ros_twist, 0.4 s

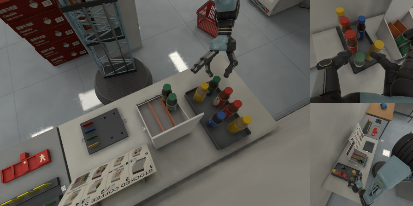R 559 571 210, 72 -22 -66, -28 -96 3, 51, tips 0 -38 176, 30 125 157, 0 36 178, -30 125 157. Base. Camera 913 183 902, -38 5 -93, 24 97 -4

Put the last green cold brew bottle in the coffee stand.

twist: {linear: {x: 0.007, y: 0.001, z: -0.078}, angular: {x: 0.01, y: -0.02, z: -0.02}}
gripper: {position: 0.051}
thumb: {thumb_x: 0.000, thumb_y: 0.000, thumb_z: 0.000}
index: {index_x: 0.000, index_y: 0.000, index_z: 0.000}
middle: {middle_x: 0.000, middle_y: 0.000, middle_z: 0.000}
ring: {ring_x: 0.000, ring_y: 0.000, ring_z: 0.000}
cmd_vel: {linear: {x: 0.000, y: 0.000}, angular: {z: 0.000}}
